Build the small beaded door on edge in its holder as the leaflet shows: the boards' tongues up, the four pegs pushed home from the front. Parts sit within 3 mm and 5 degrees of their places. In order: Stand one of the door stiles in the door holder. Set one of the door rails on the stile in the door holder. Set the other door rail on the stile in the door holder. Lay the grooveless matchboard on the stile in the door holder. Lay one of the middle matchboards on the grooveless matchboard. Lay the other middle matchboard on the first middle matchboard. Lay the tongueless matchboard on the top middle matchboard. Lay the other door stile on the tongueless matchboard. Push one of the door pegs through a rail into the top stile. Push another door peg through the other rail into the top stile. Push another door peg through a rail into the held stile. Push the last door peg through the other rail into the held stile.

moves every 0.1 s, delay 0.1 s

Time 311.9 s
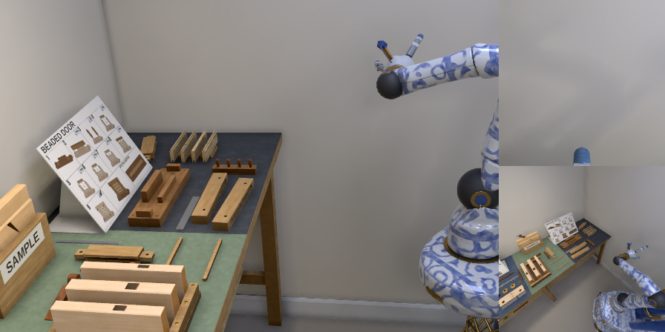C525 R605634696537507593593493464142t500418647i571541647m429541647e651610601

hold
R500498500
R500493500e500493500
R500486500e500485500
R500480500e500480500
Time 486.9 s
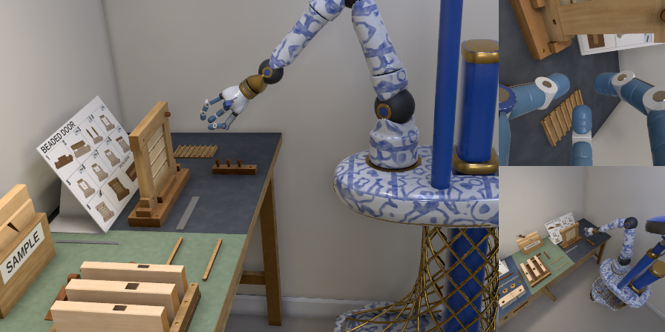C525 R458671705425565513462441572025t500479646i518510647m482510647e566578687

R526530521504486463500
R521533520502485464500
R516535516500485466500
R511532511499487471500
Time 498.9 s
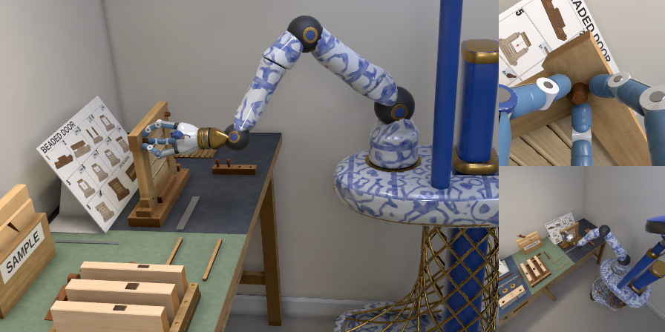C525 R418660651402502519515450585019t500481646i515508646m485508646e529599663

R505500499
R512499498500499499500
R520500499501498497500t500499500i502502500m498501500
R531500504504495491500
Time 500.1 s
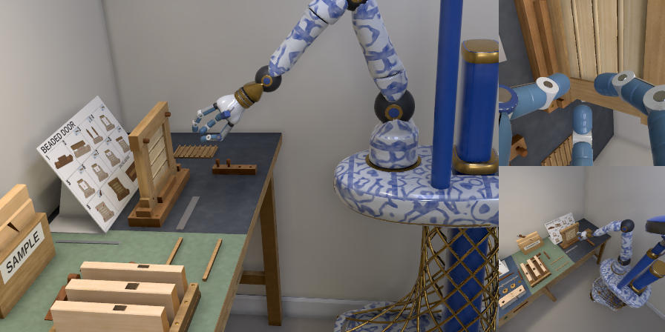C525 R455669681425566503451441564025t500480647i518510647m483510646e565576677

R518520559507494469500
R514524555505493468500
R512530553504492467500
R509536546502492467500
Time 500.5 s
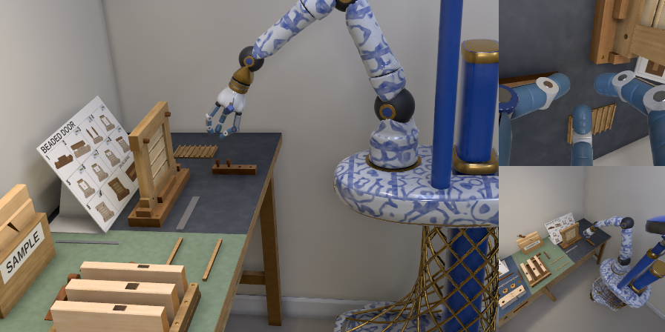C525 R464681705462592503422467553025t500480647i518510647m483510646e556582689

R506539537501491469500
R503533523501492476500
R502524513500495483500
R501512505500498491500
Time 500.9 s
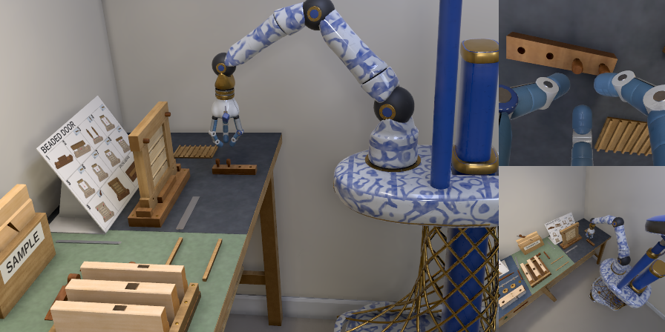C525 R467695716498600500410498544025t500480647i518510647m483510646e539596698

hold
hold
hold
R499503500
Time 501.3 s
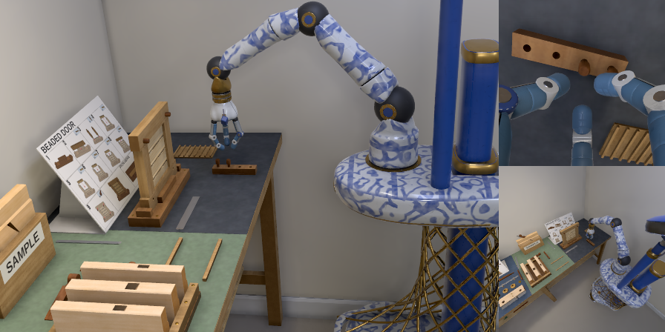C525 R467696716500600500410501544025t500480647i518510647m483510646e538597699

R499508500
R499514501
R499518501500499501500
R499518501
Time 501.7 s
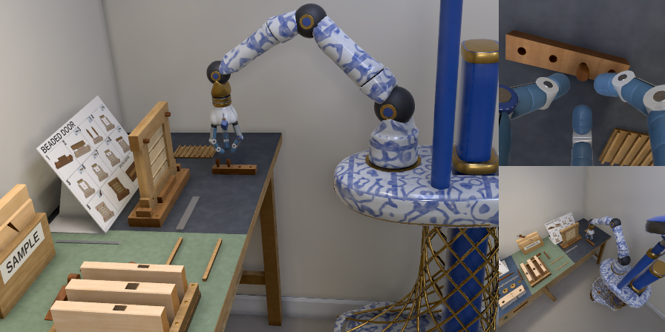C525 R467700716500600500410501544025t500480647i518510647m483510646e536599699

R499516501
R499514501
R500511500
R500507500
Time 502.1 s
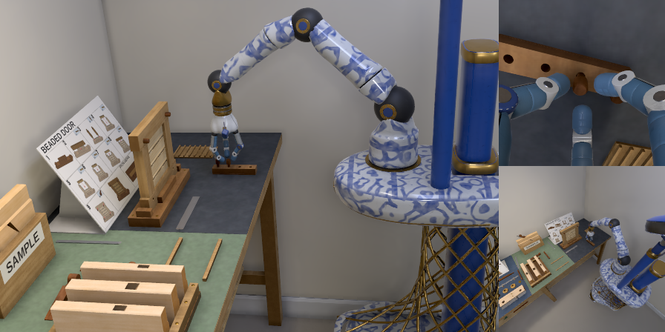C525 R466707717500600500410500543025t500480647i518510647m483510646e534602700

R500505500
hold
hold
hold
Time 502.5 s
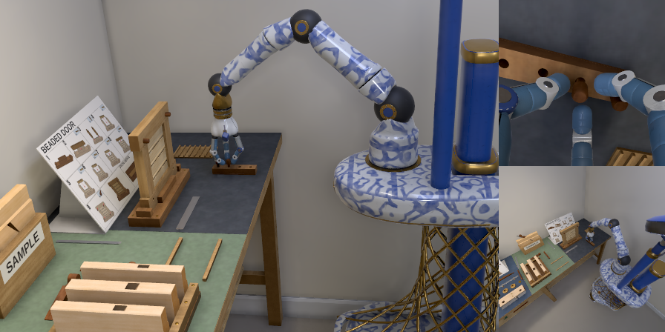C525 R466709717500600500410500543025t500480647i518510647m483510646e533603701

hold
Rt500503500i497498500m502499500
Rt500506500i495497500m504497500
hold
Rt500506500i495497500m504497500
Rt500506500i495497500m504498500
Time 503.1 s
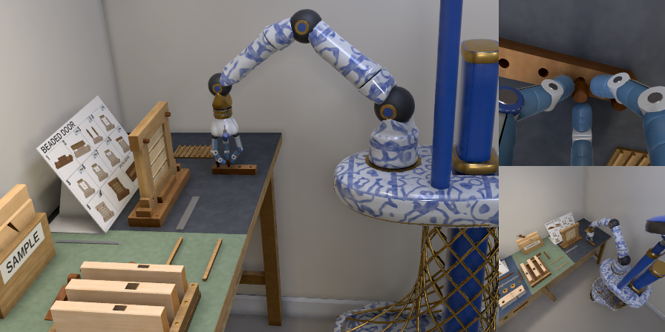C525 R466709717500600500410500543016t500485647i514508647m486508646e533603701

Rt500506500i495497500m504498500
Rt500503498i496498498m503498498
Rt500506496i491495494m508495495
Rt500510494i486492491m513492492
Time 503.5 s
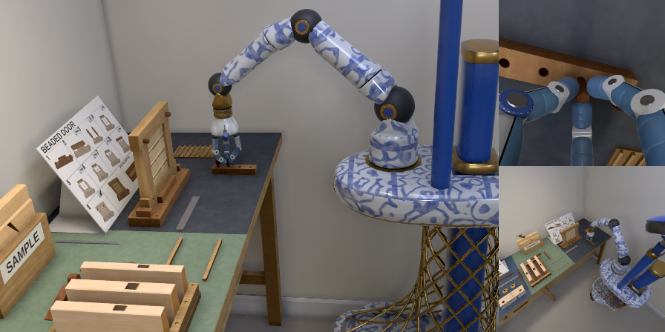C525 R466709717500600500410500543011t500488648i511507648m487508647e533603701

Rt500511494i486492491m514492492
Ri487492492
hold
hold
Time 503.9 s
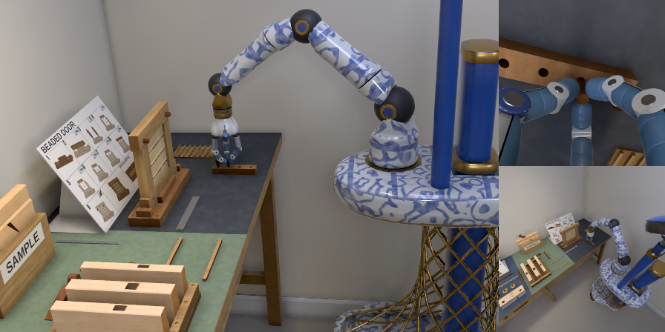C525 R466709717500600500410500543009t500489646i510506646m488507646e533603701

R500496500
R500492500
R501483500501501502500
R501473499501503505500
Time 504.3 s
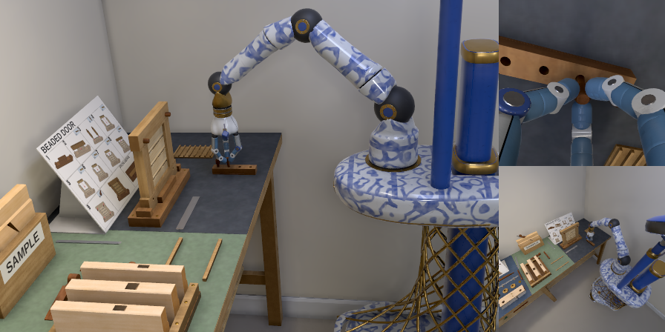C525 R466707717499600500410499543009t500489646i510506646m488507646e535601700

R501468497501506511500
R500467494501509517500
R499472488501512522500
R497480483500513526500
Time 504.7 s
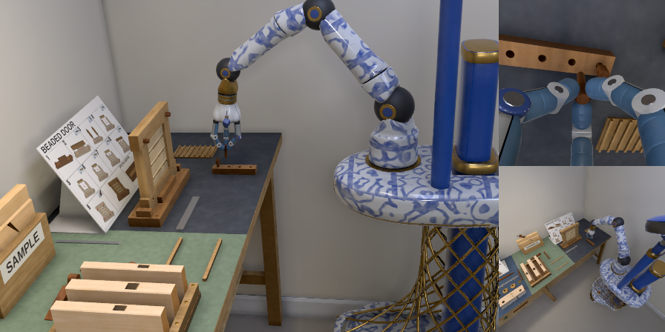C525 R466693715479598504417480553009t500489646i511506646m488507646e548588694

R493492478499513527500
R490501476498513527500
R487509477496512527500
R484515479495511528500
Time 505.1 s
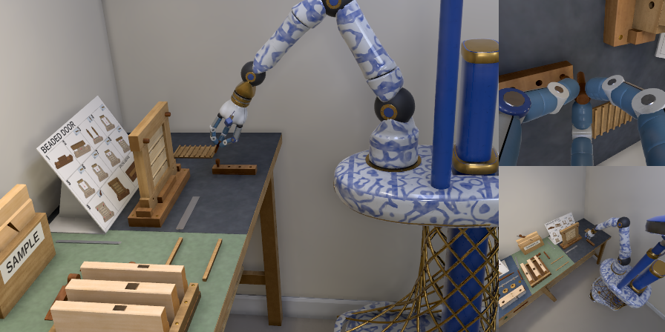C525 R461690705443582511444452567009t500489646i511506646m488507646e553583686

R482519483494510529500
R480520486494509528500
R478521490492508529500
R477522493492506529500
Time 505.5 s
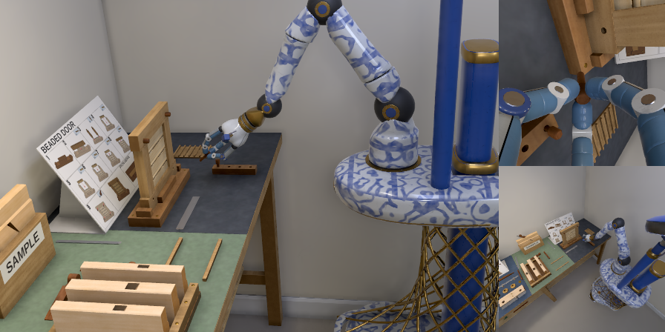C525 R453696699419557515473441576009t500489646i511506646m488507646e543589687

R477521496491505529500
R478518498492504526500
R484515499494503520500i486494492m512492492
R489511500496501514500
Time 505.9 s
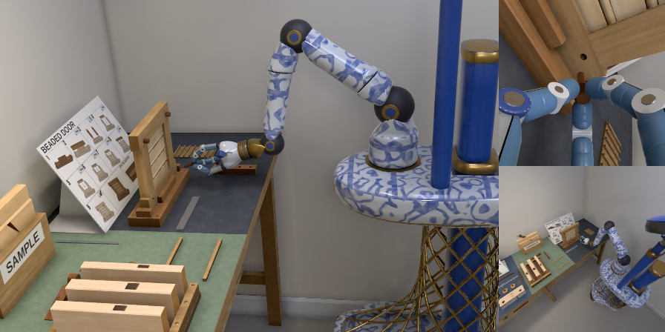C525 R442703698404519519506447584009t500489646i511506646m488507646e522616697

R495506501498500508500
hold
R500501500
hold
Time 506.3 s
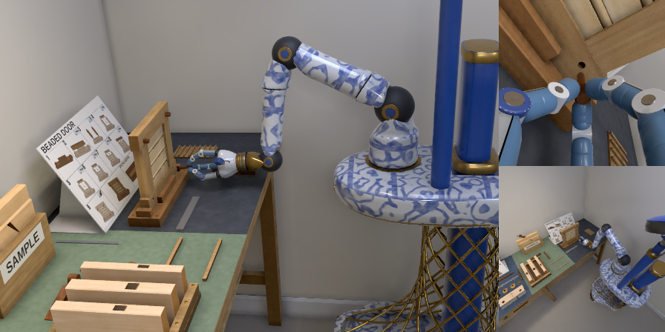C525 R440705698402510519512450586009t500489646i510506646m488507646e519621698

hold
R498500500
R497500500
R496500500
R495500501
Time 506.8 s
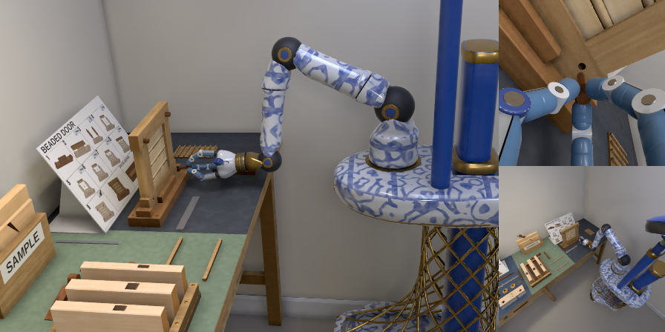C525 R439705698402510519512450586009t500489646i510506646m488507646e519621698

R494500501500501500500
R494500500
R495500500
R495500501
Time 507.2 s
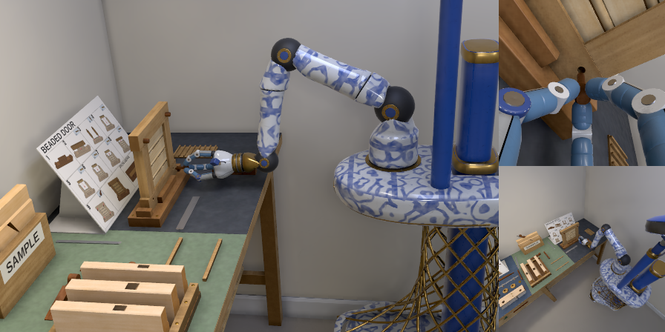C525 R436705698402509520512450586009t500489646i510506646m488507646e519622698

R494500501
R494500501
R495501500
R495501501
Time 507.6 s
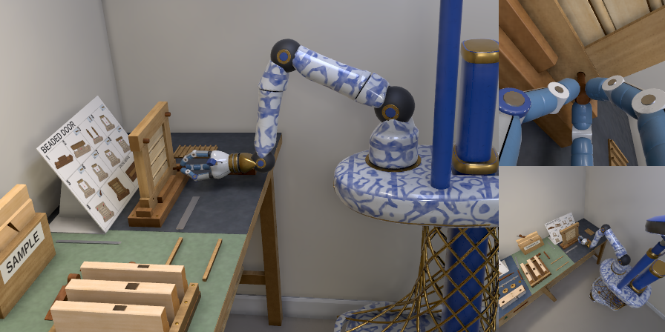C525 R434705699402509520512450586009t500489646i510506646m488507646e519623698

R495501501
R495501501
R495501501
R495501501
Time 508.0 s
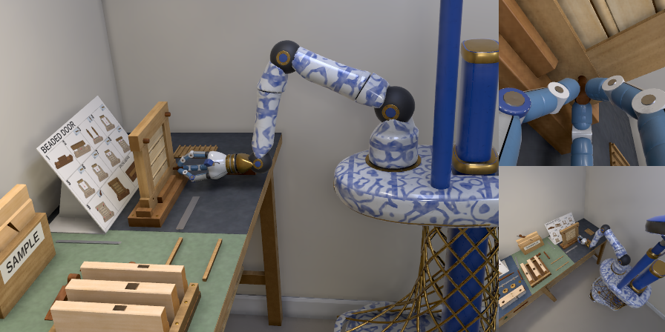C525 R431706699402509520512450586009t500489646i510506646m488507646e518624698

R494500501
R494500501
R495500501
R494500501
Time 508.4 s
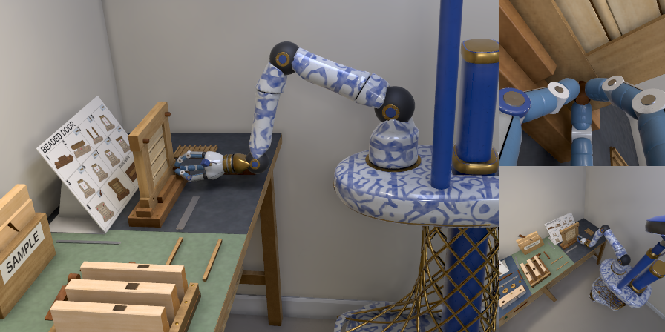C525 R429706700402509520512450586009t500489646i510506646m488507646e518624698

R494500501
R494500501
R494500501
R500500500
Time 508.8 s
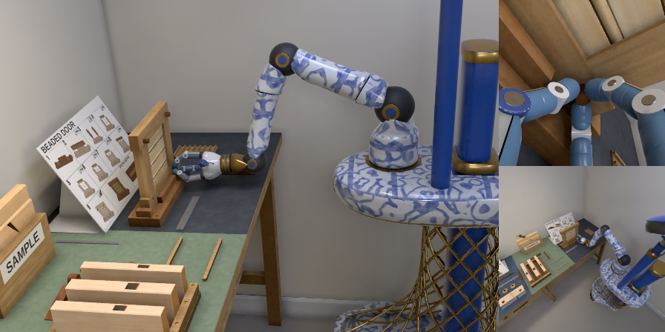C525 R427706700402509520512450586008t500489646i509506645m487506646e517625697

Ri489494494m514493493
hold
hold
hold
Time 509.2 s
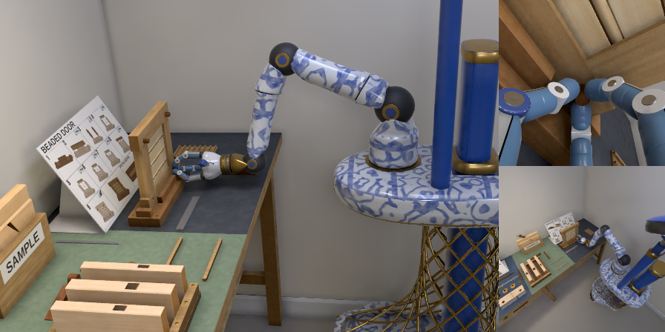C525 R427706700402509520512450586009t500489646i509506646m487506646e517625697

hold
R498500501
R497500501
hold
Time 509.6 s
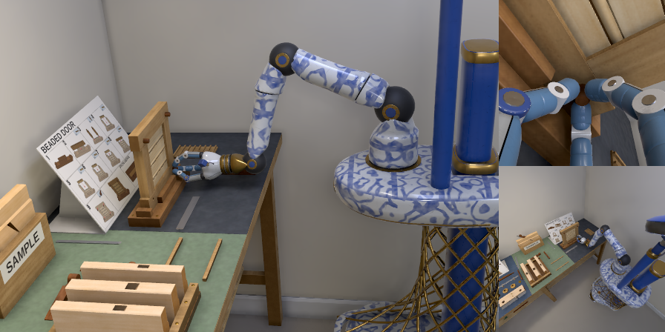C525 R427706700402509520512450586009t500489646i509506646m487506646e517625698

hold
R500500500
hold
hold
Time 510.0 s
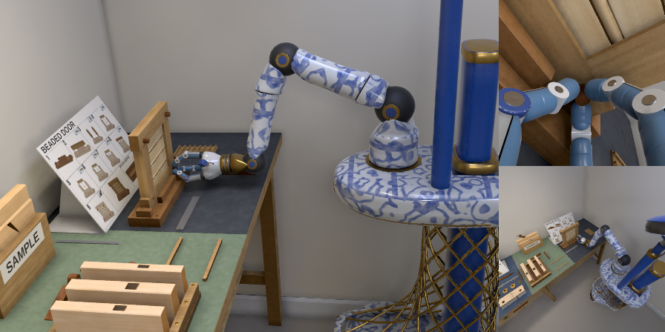C525 R427706700402509520512450586009t500489646i510506646m487507646e517625698

hold
R500500500
Rt499510495i489493494m515493492
hold
hold
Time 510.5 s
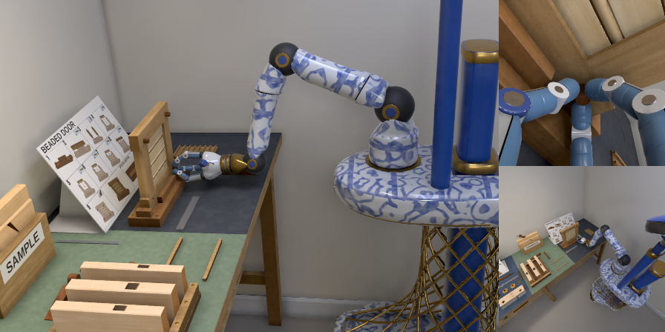C525 R427706700402509520512450586009t500489646i510506646m488507646e517625698

Rt499507497i492495496m510495495
Rt500502499i497499499m503498499
Rt500499500i500501500m499500500
Rt500499500i501501500m499501500
Rt500498500i502501500m499501500
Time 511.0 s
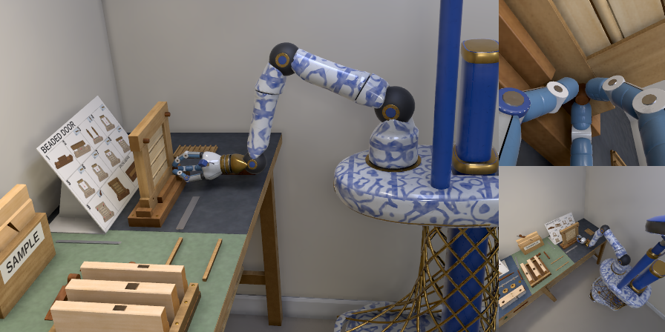C525 R428706700402509520512450586011t500488647i511507646m487507647e517625698

Rt500498499m498501499
Rt500493500i505503500m495503500
Rt500494500i506503500
Rm498502500
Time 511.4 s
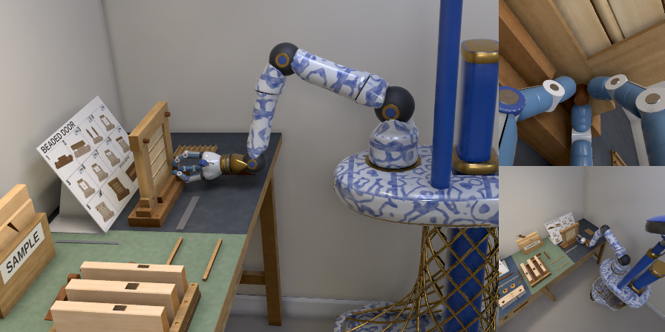C525 R427706700402510520512450586019t500483646i514508646m483509646e517625698

Rt500497500i504502500
Rt500497500i502501500m501500500
Rt500496501i501500501
R502499500
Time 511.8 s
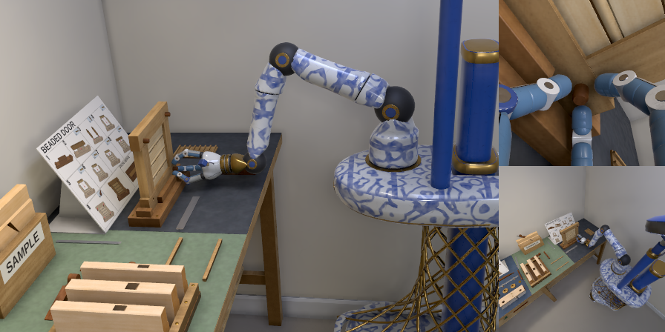C525 R428706700402510520512450586024t500481646i518511646m482510646e517625698

R509499499500500499500
R517498498500500496500t500497501
R524495500498500488500t500499500
R527492503497500479500t500501500
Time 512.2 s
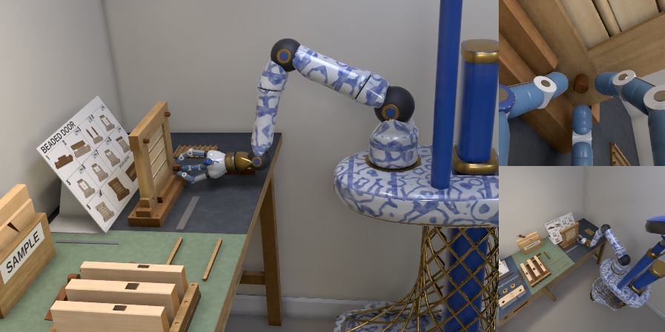C525 R434705699404518519508450586027t500478647i518510647m482510646e521618698

R528487508495500470500
R527484514494500463500
R525482518494500460500t500501500
R523482520493500459500
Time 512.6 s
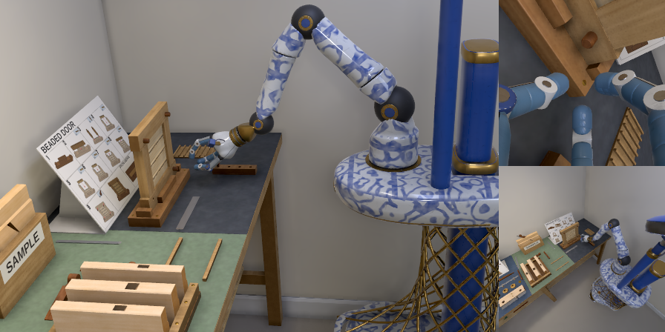C525 R446701705424563516485460590025t500479647i518510647m483510646e539594693

R521481521492500459500
R519483522493500460500
R517489523494500461500
R514496521495501464500
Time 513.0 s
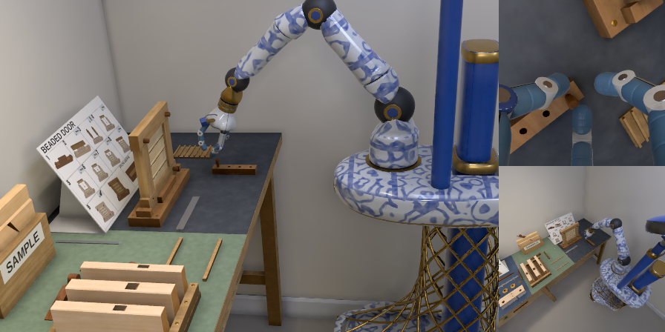C525 R457696713472596505468486594025t500480647i518510647m483510646e538592685

R509501515496501473500
R506504510497500482500
R503503505499500491500
hold
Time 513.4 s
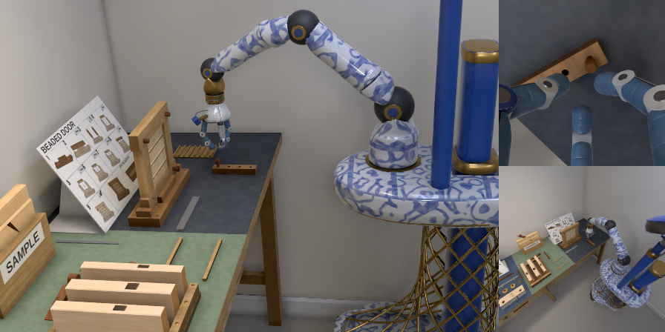C525 R461697717499600500467500594025t500480647i518510647m483510646e530601688

hold
R498505500
R496510501
R494516502e492511507
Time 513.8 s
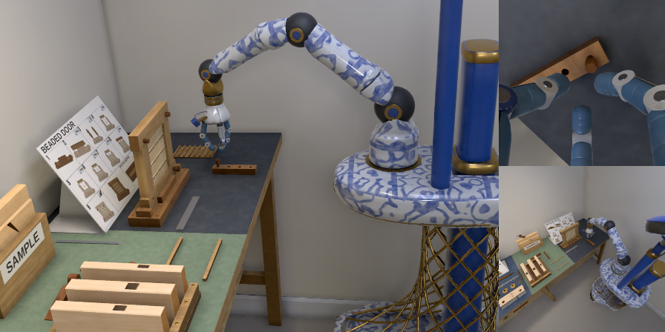C525 R460698718500600500467500594025t500480647i518510647m483510646e529602688

R493519502
R495519502
R498517501500501500500
R499512500
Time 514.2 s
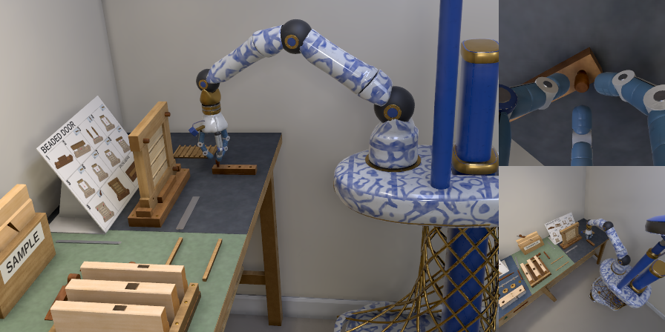C525 R458706718500600500467500594025t500480647i518510647m483510646e525607690

R500507500500500500500
R500503500
hold
hold
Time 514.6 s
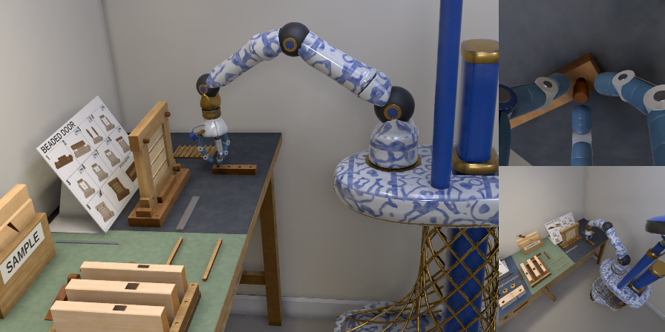C525 R458709718500600500467500594025t500480647i518510647m483510646e524609691

hold
Rt500505500i495497500m504498500
hold
Rt500505500i495497500m504498500
Rt500505500i495497500m504497500
Rt500505500i495497500m504497500
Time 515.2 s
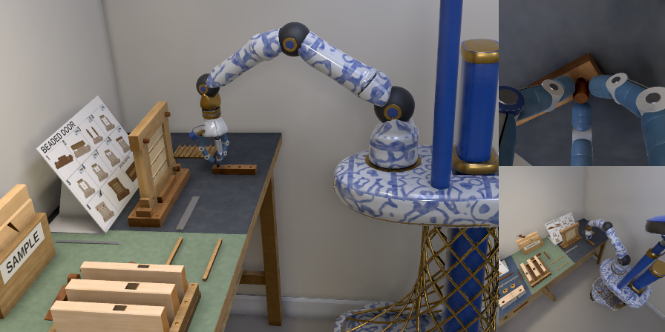C525 R458709718500600500467500594014t500486647i513507647m487508647e524609691

Rt500505500i495497499m504497500
Rt500503498i495498497m503498498
Rt500507496i491495494m509495495
Rt500510494i486492491m514492491
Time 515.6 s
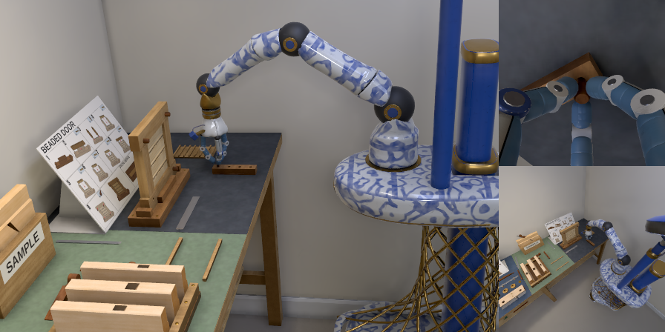C525 R458709718500600500467500594010t500488647i511506647m488507647e524609691

Rt500511494
hold
Rt500510495
hold
hold
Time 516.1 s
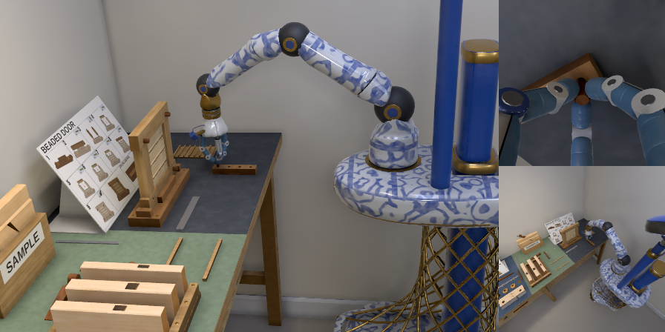C525 R458709718500600500467500594009t500489646i510506646m488507646e524609691

R500496500
R500491500
R501480497500500503500
R501469493501500507500
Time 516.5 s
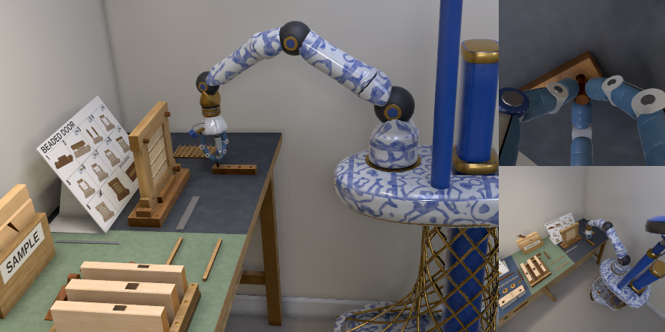C525 R458706718500600500467500594009t500489646i510506646m488507646e524608691

R500465480502500514500
R499468466504500520500
R498480452505500526500
R496495443505500529500
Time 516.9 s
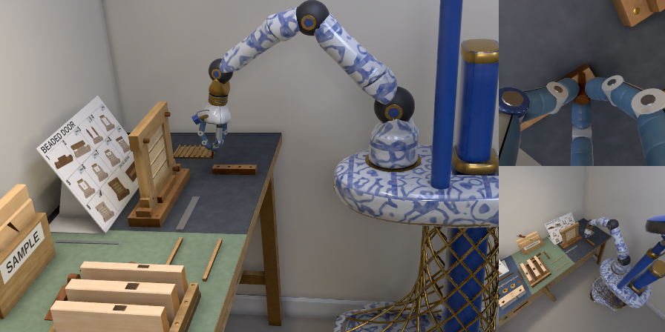C525 R456693707475597506469487594009t500489646i510506646m488507646e536594684

R495505440505500530500
R493512439505500530500
R490516439505500531500
R487519439505499531500
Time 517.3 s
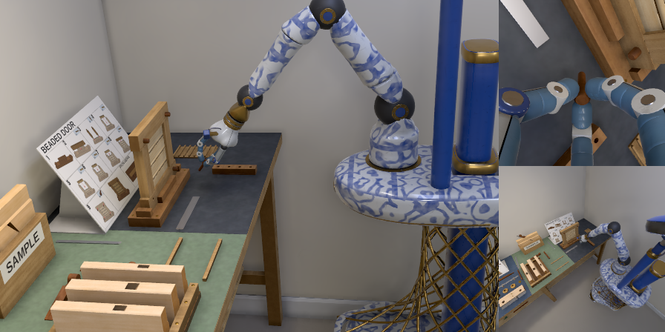C525 R451695681436575513480467592009t500489646i510506646m488507646e545586667

R483520443506500531500
R479521448506500531500
R472521454506500531500
R468519464505500529500
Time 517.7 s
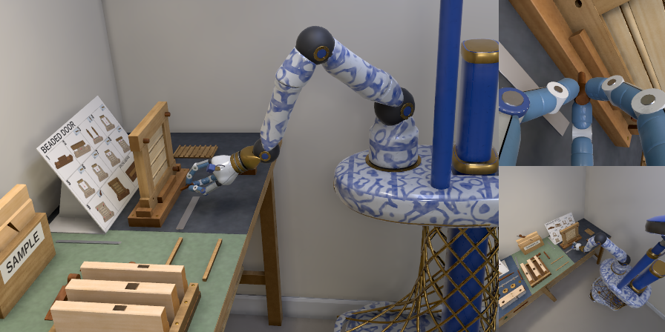C525 R441702657409538518498454589009t500489646i510506646m488507646e534601641

R472514477504500522500
R479509488503500515500
R488505495502500508500
hold
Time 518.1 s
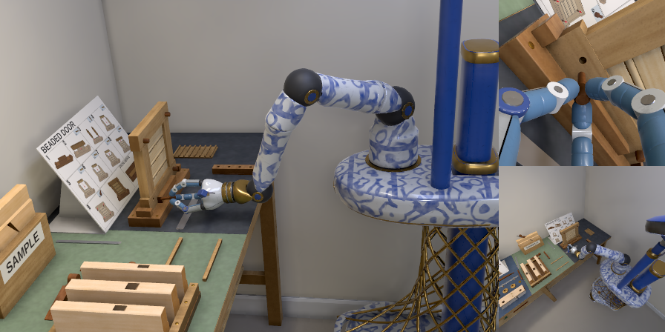C525 R430706649402510520512449585009t500489646i510506646m488507646e524626628

hold
hold
R499500501
R498500501
R496499500499499500500
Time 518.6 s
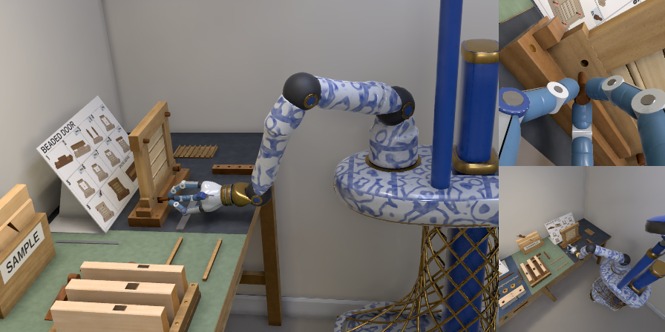C525 R429706649402509520512449585009t500489646i510506646m488507646e524627628

R495499500
R495498501
R495498501
R495498501
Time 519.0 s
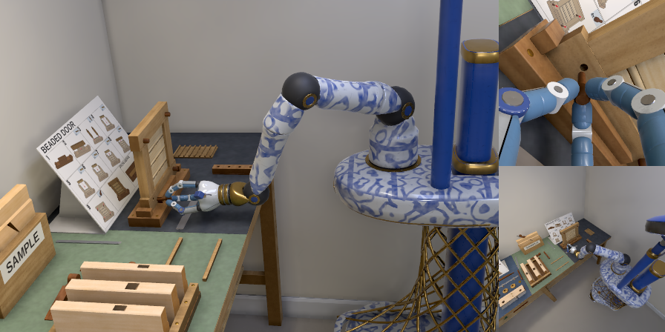C525 R427705649402509519512450586009t500489646i510506646m488507646e523627629

R495499501500499500500
R494500501t500509495m514493491
R494501500
R495501500
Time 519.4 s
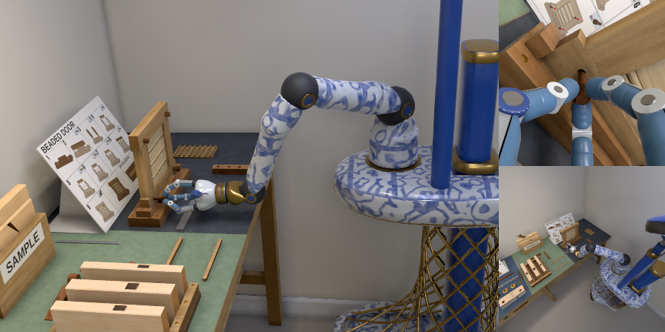C525 R425705649402509518511450586009t500488646i510506646m489507646e522627630

R495501501
R495501502
R495501501
R495501501
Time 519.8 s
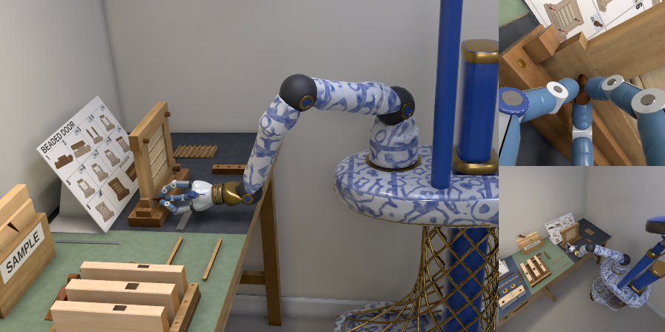C525 R423706650402509518511450586009t500488646i510506646m489507646e521629631

R494501501
R494500501
R494500501
R494500501
